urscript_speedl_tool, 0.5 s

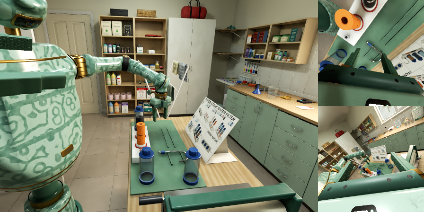R -173 20 246, 62 7 78, 71 36 -60, 110. L 13 375 874, -1 100 3, 81 -1 58, 61. Base. Camera 608, 1 33 94, 100 -2 0

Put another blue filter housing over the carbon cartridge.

speedl(in_tool([0.000, 0.000, 0.000, 0.00, 0.00, 0.00]), a=5) # right
rq_move(0) # right
speedl(in_tool([-0.201, -0.017, 0.014, -0.01, 0.00, -1.71]), a=5) # left
rq_move(113) # left
set_base([0.000, 0.000, 0.000])
